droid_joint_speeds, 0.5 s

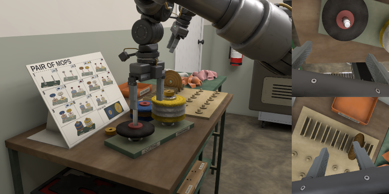R joints 135 46 -120 114 -71 7 -61, 553 -335 271, 41 0 -91, 53 -81 24, 50. L joints 122 31 -114 129 -68 17 -11, 423 210 164, 0 0 -100, -28 -96 0, 110. Torso joints 715. Camera 93 913 405, 41 -87 -28, -90 -43 0

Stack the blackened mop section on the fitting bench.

[0.00, 0.00, 0.00, -0.01, 0.00, 0.00, 0.00, 0.54, -0.26, -0.03, -0.08, -0.01, 0.05, -0.30, 0.00, 0.00, 0.000]
